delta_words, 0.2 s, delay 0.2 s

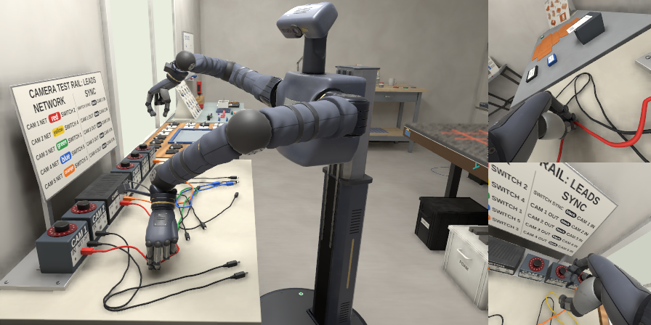R -320 246 1347, -2 100 -7, -96 0 28, 34, tips 15 23 124, 24 71 125, 6 71 125, -10 40 66, -21 39 60. L -217 524 771, -7 100 -1, -15 0 99, 0, tips 15 -45 124, 24 -47 125, 6 -48 125, -10 -43 56, -22 -42 51. Base. Camera 544, 0 31 95, 100 -1 0

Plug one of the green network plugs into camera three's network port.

R right 0 open 1t500500500i500501500m499500500r500500500l500500500 L up 6 tipaway 0 open 46t500532499i500471500m500472500r500502507l501502507 B500500500
